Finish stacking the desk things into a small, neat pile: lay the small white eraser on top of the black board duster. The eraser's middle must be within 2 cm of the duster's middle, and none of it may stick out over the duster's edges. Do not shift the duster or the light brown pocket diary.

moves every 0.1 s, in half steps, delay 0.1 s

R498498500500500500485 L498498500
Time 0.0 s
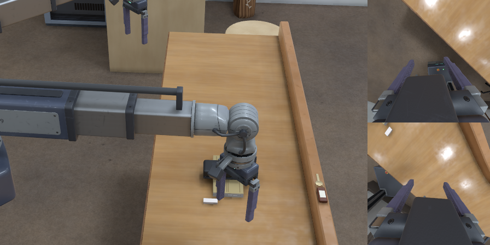C537 R537731483500600500569500427080e511668485 L464731681500600500568500427080e446668664

R496498514500496500500
R493498538500488500500
R488498572500476500500
R485498598500466500500
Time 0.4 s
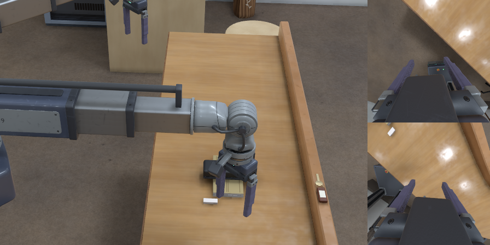C537 R536731487500600500572500431067e511668487 L464731681500600500568500427080e446668664

R482498617500460500500
R482498621500458500500
R480498621500458500500 L500498500
R480498621502458500500
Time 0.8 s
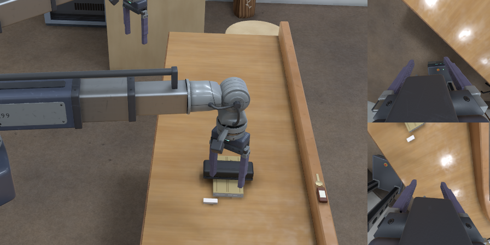C537 R533731510500600499588500452065e508668504 L464731681500600500568500427080e446668664

R480498621502460500500
R482498621502460500500
R482498615500462500500
R484498606500464500500
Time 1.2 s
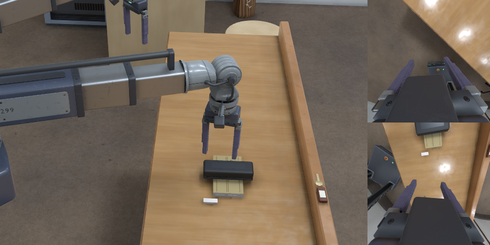C537 R530731533500600500598500478065e506668524 L465731681500600500569500427080e446668664

R487498582502472500500
R490498556502480500500
R493498530
R496498512500496500500
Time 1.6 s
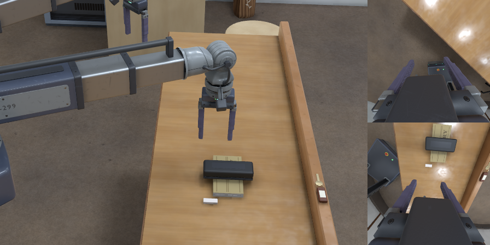C537 R527731548500600500600500496065e504668538 L465731681500600500568500427080e446668664

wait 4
L498498500
R498498498
hold
hold
hold
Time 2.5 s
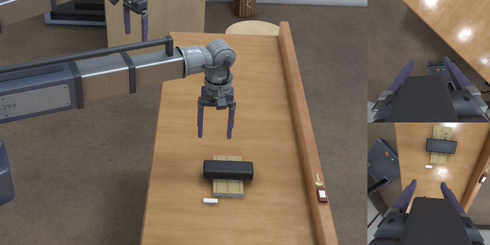C537 R527731549500600500600500497065e504668540 L465731681500600500568500427080e446668664

R498500500 L498500498
R498508500e500510498 L498508498e498510498
R498518500e500522498 L498518500e498522500
R500530500e500532498 L498530500e500532500
R500542500e500542498 L498542500e498542500
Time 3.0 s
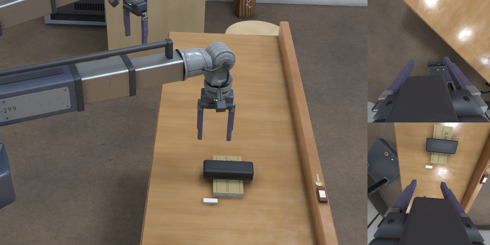C537 R527733549500600500600500497065e504670540 L464733681500600500569500427080e446670664

R498552500e500548498 L498552500e500548500
R498560498e498550498 L500560500e500550500
R498560500e498550498 L500560500e500550500
R500560500e500548500 L498560498e500548498
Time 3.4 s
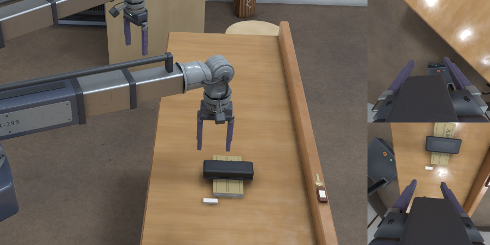C537 R527743549500600500600500497065e504679540 L464743681500600500569500427080e446679664

R498560500e500548500 L498560498e498548498
R498560498e498548498 L498560500e498548500
R498560498e498548498 L500560500e500548500
R500560500e500548500 L498560500e500548500
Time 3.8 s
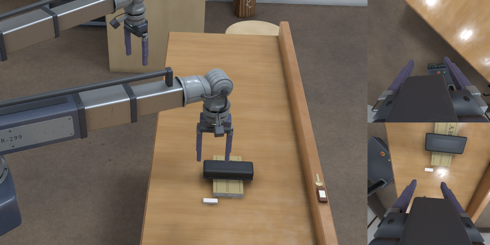C537 R527753549500600500600500497065e504689540 L464753681500600500568500427080e446689664

R500558500e500548500 L498558500e500548500
R498562500e500550500 L498562500e498550500
R498560500e498550498 L500562500e500550500
R498558500e498548500 L500558500e500548500
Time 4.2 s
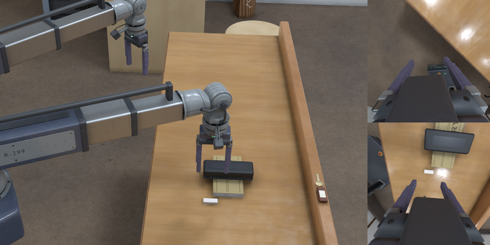C537 R527763549500600500600500497065e504699540 L464763681500600500568500427080e446699664

R498560500e500548500 L498560498e500548498
R498560500e500550500 L498560498e498550498
R498560500e500550498 L498560500e498550500
R500560500e500550498 L500560500e500550500
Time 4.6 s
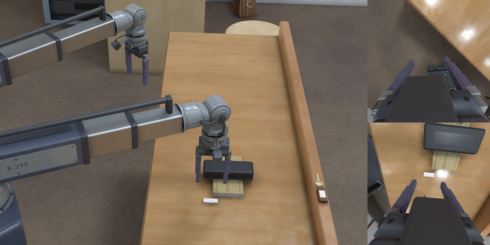C537 R527773549500600500600500497065e504709540 L464773681500600500569500427080e446709664

R500560500e500550498 L498560500e500550500
R500558498e500548498 L498558500e500548500
R498552498e498548498 L498552500e500548500
R498544500e498546498 L500544500e500546500
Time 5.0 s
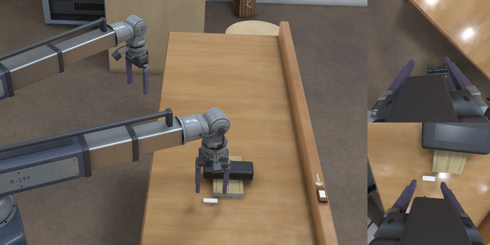C537 R527783549500600500600500497065e504719540 L464783681500600500569500427080e446719664

R498530500e498532500 L500530500e500532500
hold
L498500498
hold
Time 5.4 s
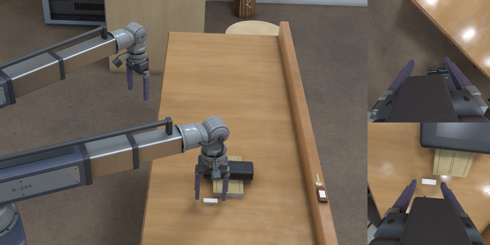C537 R527788549500600500600500497065e504725540 L464788681500600500569500427080e446725664

R500498500
hold
hold
R498500500 L500500500
R498508500e498510498 L498508500e500510500
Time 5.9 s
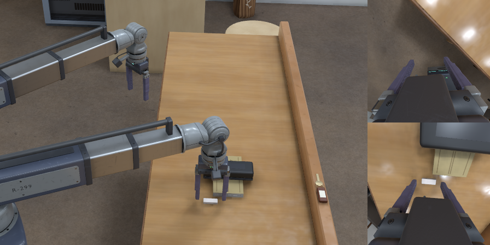C537 R527788549500600500600500497065e504725540 L464788681500600500569500427080e446725664

R498518500e498520498 L498518500e498520500
R498522500e500524498 L498522500e498524500
R498514500e500516498 L500514500e500516500
hold
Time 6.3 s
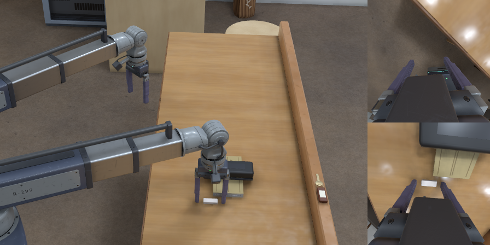C537 R527792549500600500600500497065e504729540 L464792681500600500568500427080e446729664

hold
hold
R500498500
hold
R500498498500500500473 L498498500
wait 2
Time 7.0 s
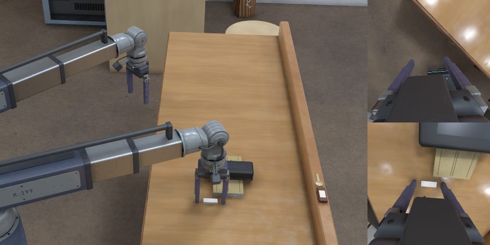C537 R527792549500600500600500497065e504729540 L464792681500600500568500427080e446729664

R498498500
hold
hold
hold
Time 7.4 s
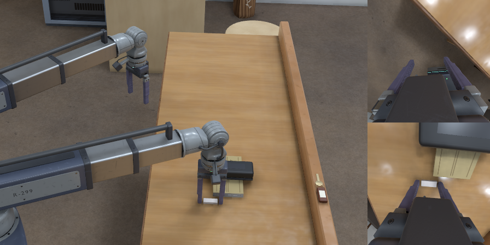C537 R527792549500600500600500497045e504729540 L464792681500600500569500427080e446729664

hold
R500498500500500500496
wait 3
R498494500 L500494500
R498484500e498486498 L500484500e500486500
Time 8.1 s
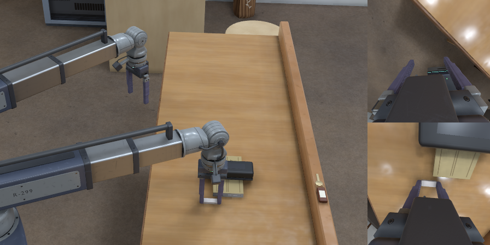C537 R527792549500600500600500497040e504729540 L464792681500600500569500427080e446729664

R498466500e498470498 L498466500e500470500
R498448500e498456498 L498448500e498456498
R498436500e498450498 L498436500e498450500
R500434500e498450498 L500434500e500450500
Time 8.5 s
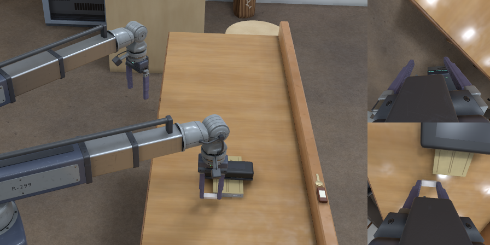C537 R527786549500600500600500497040e504724540 L464786681500600500568500427080e446724664

R500436500e498452498 L500436498e498452498
R500444498e498450498 L498444498e498450498
R498460498e498462498 L498460498e498462498
L498478500
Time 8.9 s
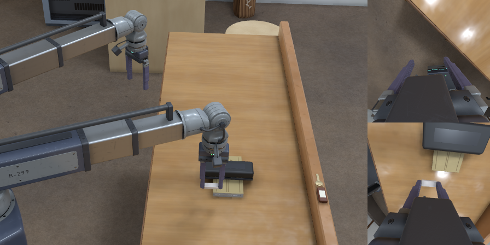C537 R527776549500600500600500497040e504714540 L464776681500600500569500427080e446714664

hold
hold
hold
hold
R509496520
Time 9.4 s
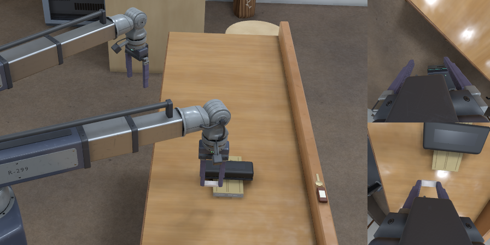C537 R527775549500600500600500497040e504712540 L464775681500600500569500427080e446712664

R522496545
R537498577
R547498596500498498500
R549498600
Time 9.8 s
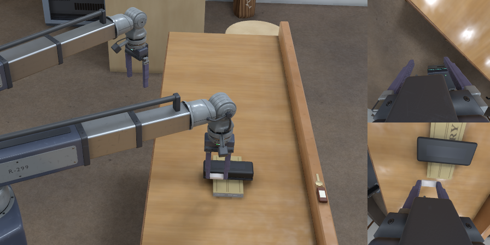C537 R532774559500600500600500497040e508712547 L464774681500600500569500427080e446712664

R543498590
R532498565502500500500
R521498541
R507498518
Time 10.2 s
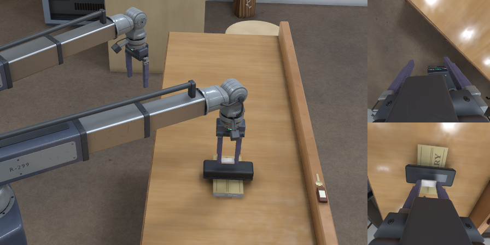C537 R541775575500600500600500497040e518712562 L464775681500600500568500427080e446712664

hold
hold
hold
hold
R500502498 L500502500
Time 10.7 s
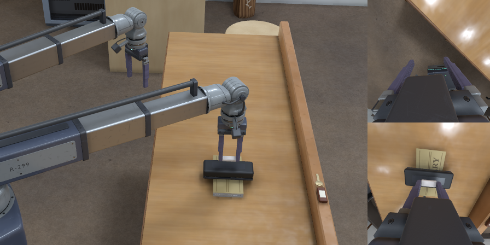C537 R541774577500600500600500498040e519712564 L464774681500600500569500427080e446712664

R498514498e500516500 L500514500e500516500
R498526500e500528500 L498526500e500528500
R498528500e500532500 L498530498e498532498
R500518500e500520500 L498518498e498520498
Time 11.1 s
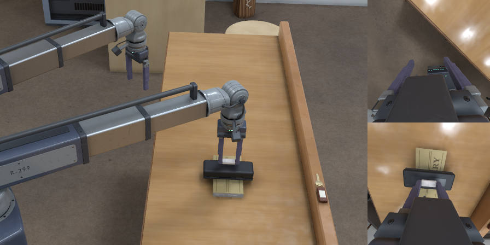C537 R541778576500600500600500497040e519714564 L464778681500600500568500427080e446714664

hold
hold
hold
hold
R498498500500500500532
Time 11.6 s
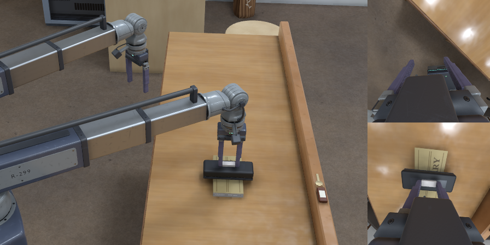C537 R541780576500600500600500498040e519717564 L464780681500600500568500427080e446717664

hold
hold
hold
hold
